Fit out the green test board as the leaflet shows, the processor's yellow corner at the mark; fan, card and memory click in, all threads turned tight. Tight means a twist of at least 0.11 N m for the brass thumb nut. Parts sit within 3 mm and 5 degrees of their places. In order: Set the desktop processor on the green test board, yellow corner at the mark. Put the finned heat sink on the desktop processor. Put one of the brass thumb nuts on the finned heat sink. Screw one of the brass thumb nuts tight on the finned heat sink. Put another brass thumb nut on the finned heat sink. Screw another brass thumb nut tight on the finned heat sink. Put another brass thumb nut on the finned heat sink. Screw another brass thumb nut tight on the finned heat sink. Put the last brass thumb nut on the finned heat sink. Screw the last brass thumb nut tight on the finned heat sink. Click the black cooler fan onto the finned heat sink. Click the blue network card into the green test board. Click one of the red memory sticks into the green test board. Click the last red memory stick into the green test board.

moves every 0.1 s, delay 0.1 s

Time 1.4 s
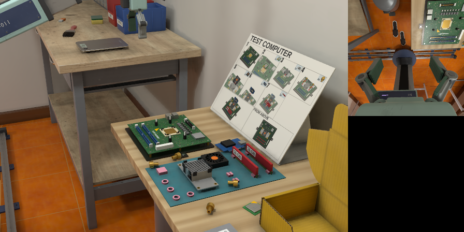C525 R471588599500600500538500407096e449540592

hold
R500498500
R500491500e500491500
R500482500e500482500
R500474500e500474500
R500469500e500469500
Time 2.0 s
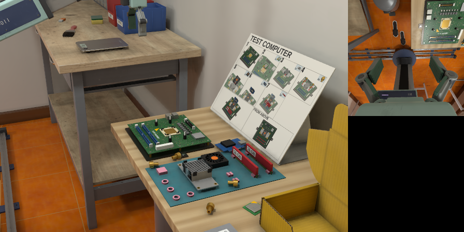C525 R471584599500600500538500407096e449535592

R500469500e500469500
R500470500e500470500
R500473500e500473500
R500478500e500477500
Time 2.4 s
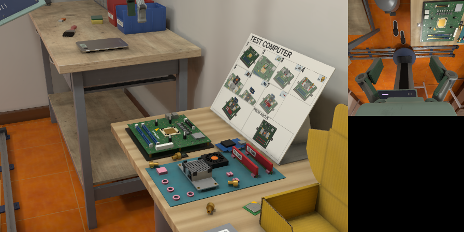C525 R471573599500600500538500407096e449524592

R500486500e499485501
hold
hold
hold
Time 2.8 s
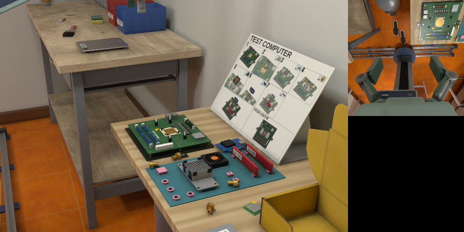C525 R471568599500600500538500407096e449520592

hold
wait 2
B500496500
B500491500
B500484500
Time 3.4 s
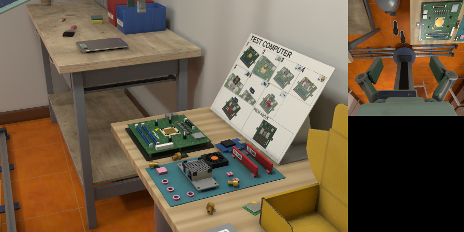C525 R472568598500600500538500407096e449520592

B500478500
B500471500
B500466500
B500460500
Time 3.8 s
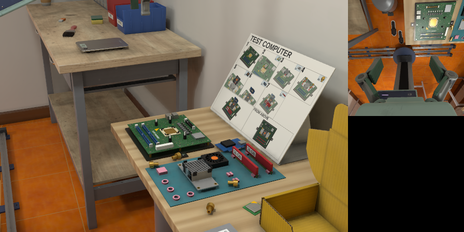C525 R476568588500600500538500407096e453520583

B500455500
B500450500
B500446500
B500442500
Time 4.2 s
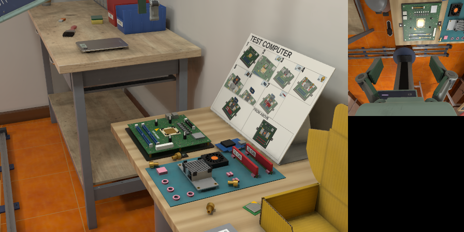C525 R483568570500600500538500407096e460520566

B500438500
B500434500
B500432500
B500430500
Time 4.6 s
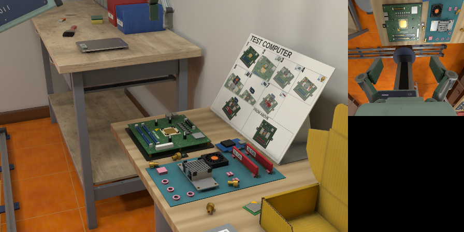C525 R494568544500600500538500407096e470520541

B500428500
B500426500
B500426500
B500426500
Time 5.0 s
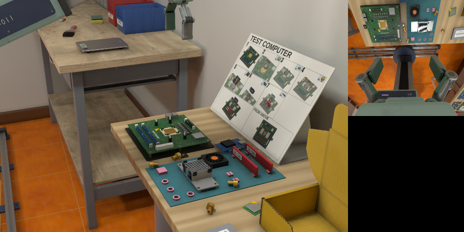C525 R505568515500600500538500407096e482520512

B500427500
B499427500
B499429500
B500431500
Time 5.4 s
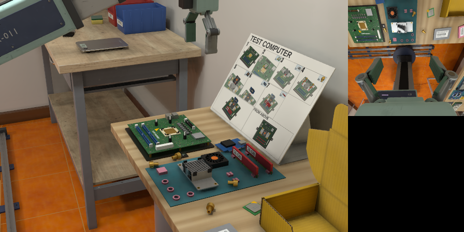C525 R517568486500600500538500407096e493520483

B501434500
B500437500
B499440500
B500444500
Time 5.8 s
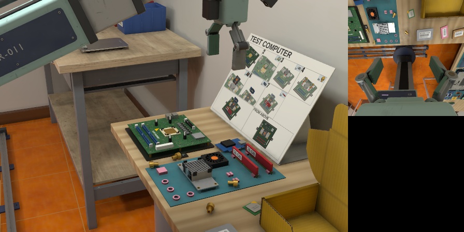C525 R528568460500600500538500407096e504520456

B500449500
B500454500
B500459500
B500464500
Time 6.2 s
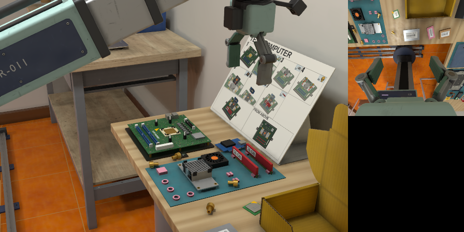C525 R536568440500600500538500407096e513520435

B500470500
B500476500
B500482500
R500500501 B500488500
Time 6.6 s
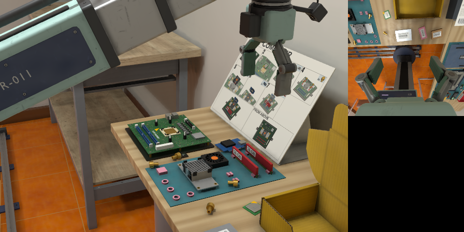C525 R541568428500600500538500407096e518520423

hold
hold
hold
hold
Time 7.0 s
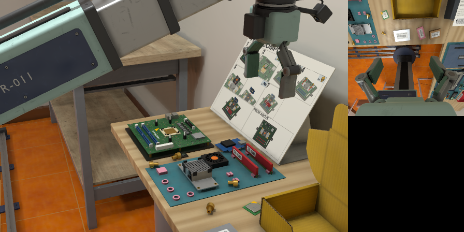C525 R541568427500600500538500407096e519520420

hold
R500495501
R500491502
R501493508500498500500
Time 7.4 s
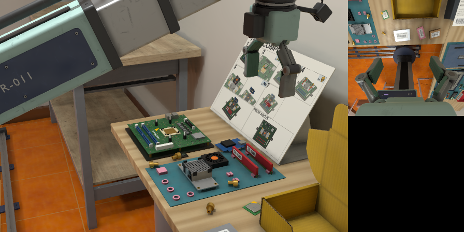C525 R541567427500600500538500407096e519520420

R503502515500496500460
R505519527500494500460
R507535537500492499460
R508548544500490499460
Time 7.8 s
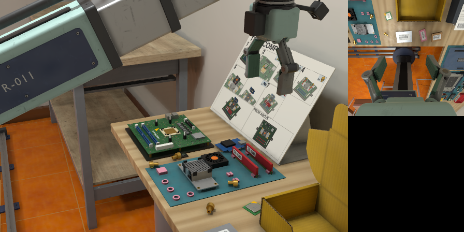C525 R543569433500600500542500409073e520520424

R509553545500490499477
R508556543500490499500
R507558539500491499500
R506562533500493500500
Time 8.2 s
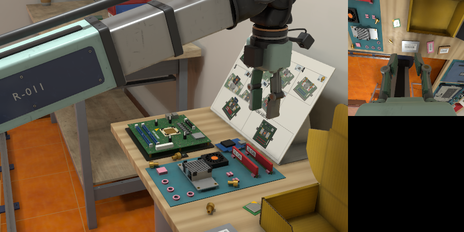C525 R546591451501600499554499416037e523540441

R505565526500494500500
R504568520500496500500
R502569515500497499500
R502570511500497499500
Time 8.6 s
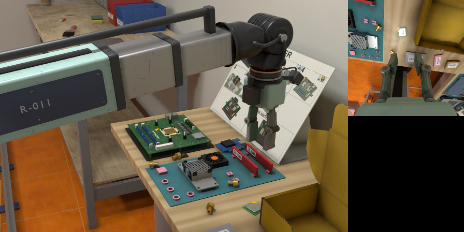C525 R547612458501600499559498419037e525555447

R501570509
R501567507500498500500
R501561506
R501546504
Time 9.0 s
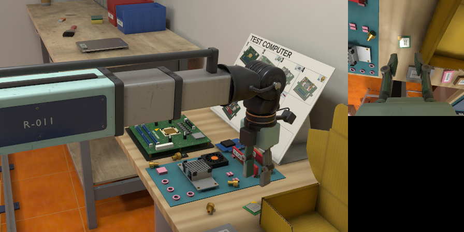C525 R548640462501600499561498421037e525581451

R501531503
R500516501
hold
R500501500
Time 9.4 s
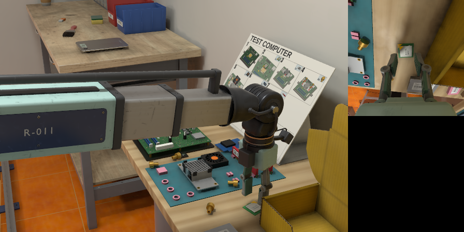C525 R548648462501600499561498421037e525588451

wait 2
R501503500501499500500
R501507501
R501513501501500500500
R501516501
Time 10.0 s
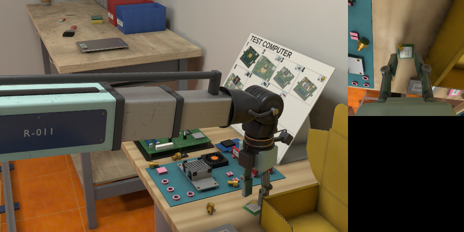C525 R548650463502600500562499422037e526589451

R501515500
R501510500
R500505500
hold
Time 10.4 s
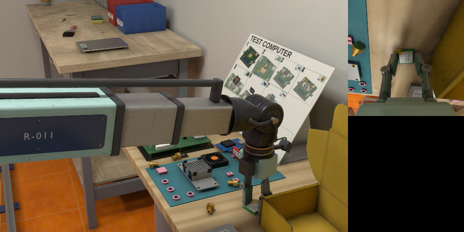C525 R549654463501600500562499421037e526593451

hold
R500500500500500500463
hold
hold
hold
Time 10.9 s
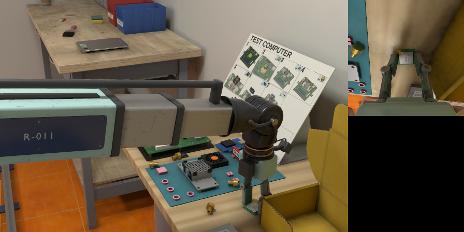C525 R548655463502600500562499421034e526593451

hold
hold
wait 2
R499495502
R497488505500498500500
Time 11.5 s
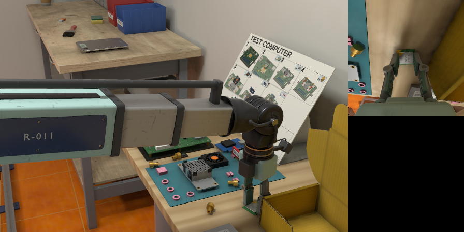C525 R548654463501600500562499421030e526593451

R492479514500494500500
R486473525500489500500
R477473541500484500500
R471477552500479500500
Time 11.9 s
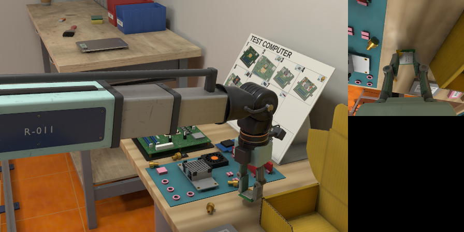C525 R545647469502600500568499427030e524588455

R467483560500476501500
R465489562500475501500
R465492564500474501500
R464494564500474501500
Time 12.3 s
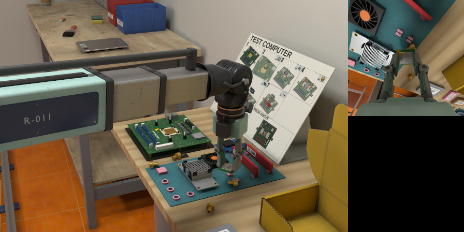C525 R534641490501600500586499450030e515582472

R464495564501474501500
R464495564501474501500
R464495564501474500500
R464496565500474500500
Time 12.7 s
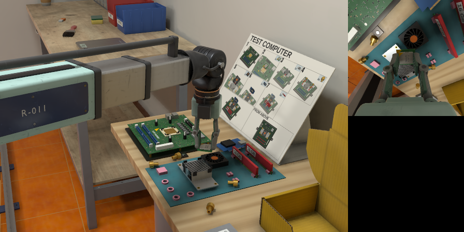C525 R521639513501600500598499480030e505580492

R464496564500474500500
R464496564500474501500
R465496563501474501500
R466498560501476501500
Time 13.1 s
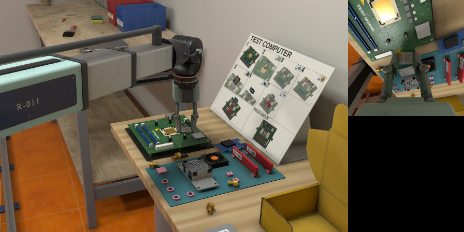C525 R506638539500600500599500516029e492579518

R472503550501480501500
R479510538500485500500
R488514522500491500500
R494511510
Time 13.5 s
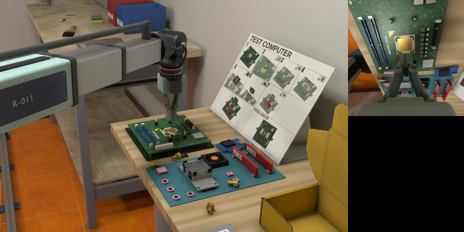C525 R498640554500600500593500536000e486581532

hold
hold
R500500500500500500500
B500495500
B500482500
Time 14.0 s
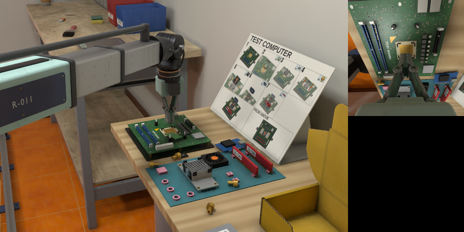C525 R498641554500600500593500537000e486582532

B500465500
B500454500
B500452500
B500459500
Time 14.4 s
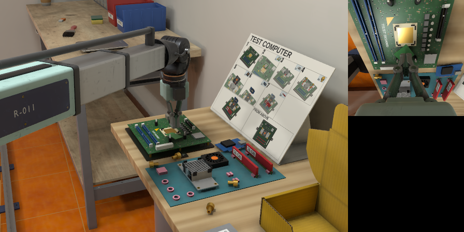C525 R504641540500600500593500537000e492582516

B500473500
hold
hold
hold
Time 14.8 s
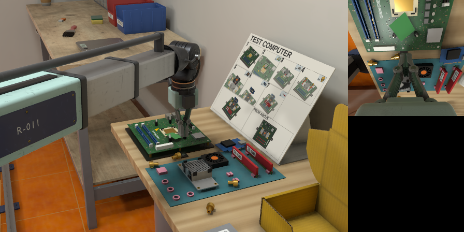C525 R507641530500600500593500537000e495582509

hold
hold
hold
R499499500502495498500
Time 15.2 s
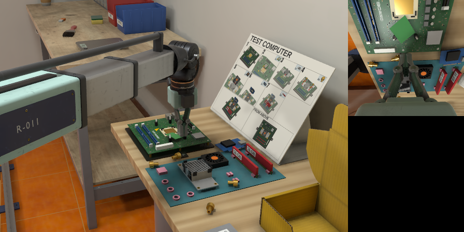C525 R507641532500600500593500537000e495582510

R498498500505489496540
R495498500509479492540
R492498500513469487540
R490499499515461482540
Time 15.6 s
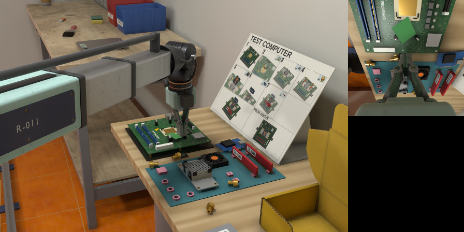C525 R506641532506600508585491552001e490582504

R490499499515458478540
R490499499513457474500
R490499500512458471500
R489498500510459468500
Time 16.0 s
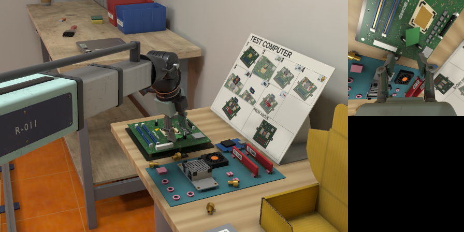C525 R503641531520594529550465579049e480585493

R489498500508461466500
R489498499506464463500
R489499499505466460500
R489498499504468458500
